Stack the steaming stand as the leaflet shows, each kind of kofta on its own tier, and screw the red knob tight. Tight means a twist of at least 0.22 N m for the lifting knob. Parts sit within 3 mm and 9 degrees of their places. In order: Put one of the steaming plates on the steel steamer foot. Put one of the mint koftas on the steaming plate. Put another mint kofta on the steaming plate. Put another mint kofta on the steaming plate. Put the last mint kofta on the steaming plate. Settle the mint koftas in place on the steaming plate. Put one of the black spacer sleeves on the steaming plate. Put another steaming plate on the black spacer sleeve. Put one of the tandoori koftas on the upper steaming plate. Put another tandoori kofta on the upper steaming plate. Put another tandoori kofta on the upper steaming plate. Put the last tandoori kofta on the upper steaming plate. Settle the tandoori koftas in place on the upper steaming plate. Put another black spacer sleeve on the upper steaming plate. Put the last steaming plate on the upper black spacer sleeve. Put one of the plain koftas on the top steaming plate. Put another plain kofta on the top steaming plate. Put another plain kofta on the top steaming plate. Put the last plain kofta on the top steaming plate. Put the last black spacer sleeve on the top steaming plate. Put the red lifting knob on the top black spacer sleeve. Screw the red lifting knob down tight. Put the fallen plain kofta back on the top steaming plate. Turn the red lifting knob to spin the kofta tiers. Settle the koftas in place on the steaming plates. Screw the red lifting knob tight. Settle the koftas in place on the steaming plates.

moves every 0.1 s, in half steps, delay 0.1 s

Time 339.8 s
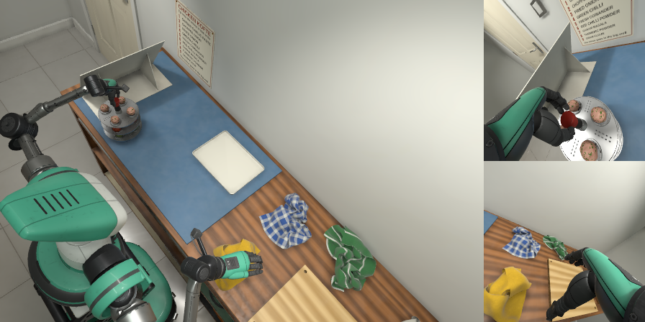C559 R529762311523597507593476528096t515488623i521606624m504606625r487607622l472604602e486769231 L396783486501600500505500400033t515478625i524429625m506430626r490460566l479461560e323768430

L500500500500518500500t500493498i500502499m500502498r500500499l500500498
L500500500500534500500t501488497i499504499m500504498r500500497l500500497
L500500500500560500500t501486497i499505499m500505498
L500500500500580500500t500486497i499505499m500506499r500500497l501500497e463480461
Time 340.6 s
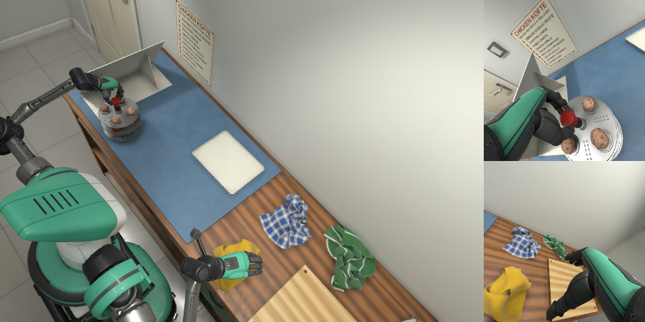C559 R529761311523597507593476528096t515488623i521606624m504606625r487607622l472604602e486769231 L396784486499600500439499421028t516475624i524432625m506432625r491460561l479461555e315764422

L500498500501594499500t499487497r500500497l500500498
L500498500500594500500
L500498500500594500500
L500498500501592499500t499488497r499499499l500499499
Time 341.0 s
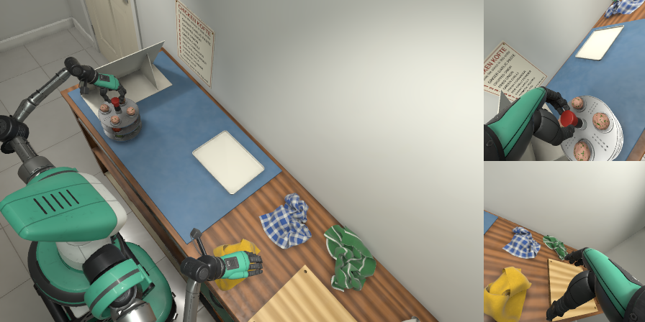C559 R529761311523597507593476528096t515488623i521606624m504606625r487607622l472604602e486769231 L396784486500600500403500474028t516474624i524432625m506432625r491460558l479460553e319767426

L500498500501576499500
L500498500500556500500
L500498500500530503500r500499499l500499499
hold
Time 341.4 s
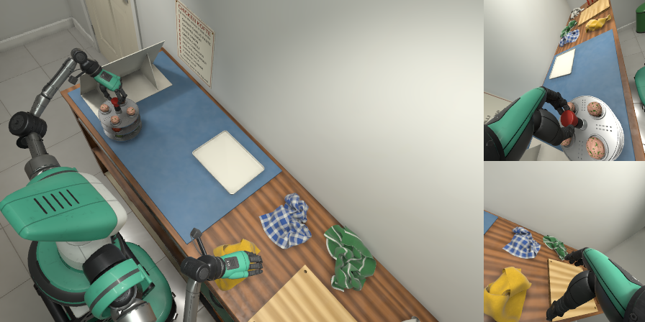C559 R529761311523597507593476528096t515488623i521606624m504606625r487607622l472604602e486769231 L396784486501600500404501526028t516475624i524432625m506432625r490460557l479459552e330772435

L499498499501502501500
L499498499500500500500r500498499
hold
L500498500500494500500t500494499i499503499m500503499r500499500
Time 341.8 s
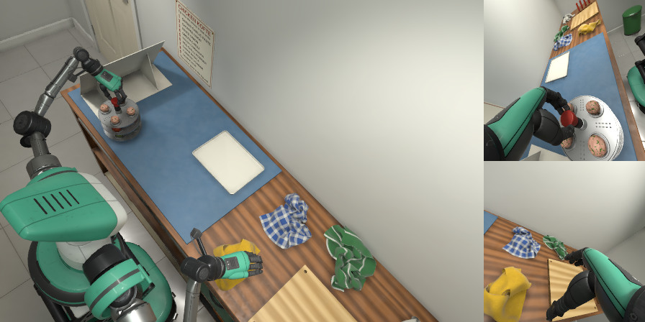C559 R529761311523597507593476527096t515488623i521606624m504606625r487607622l472604602e486769231 L396784486500600500405500532027t516474624i524432625m506432625r490458556l478459551e332772436

L500498500500486500500t501500500i500501500m500501500r500501500
L500500500500464500500t500501500i500499500m500499500
L500500500500434500500t500501500i500498500m500498500r500501500
L499500499500412500500t500501500i500497500m500497500
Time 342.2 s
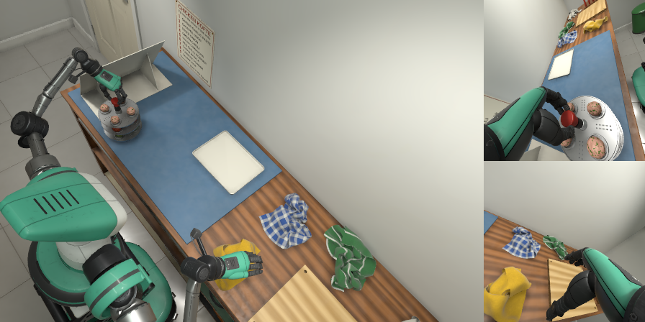C559 R529761311523597507593476528096t515488623i521606624m504606625r487607622l472604602e486769231 L396784486500600500402500521030t515476624i524431625m506432626r490458556l478459551e329771434

L499498499499404499500t501502500i500497500m500497500e436472445
L500500497499402499500t500504500i500496500m500495500r500502502l500500502
L501500499499402499500t500504500r500501506l500501503
L501502499500404500500r500500505l501502506
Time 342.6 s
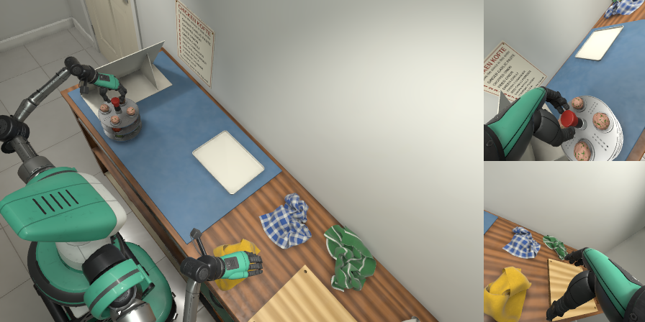C559 R529761311523597507593476528096t515488623i521606624m504606625r487607622l472604602e486768231 L396783486500600499409500458036t516478624i524427625m506428625r490459557l478459551e317766424

L501498501500404500500r500500504
L500500500500402500500r500500502l500500503
L500500500500402500500r500500502l500500502
L500500500500412500500r500500502l500500502
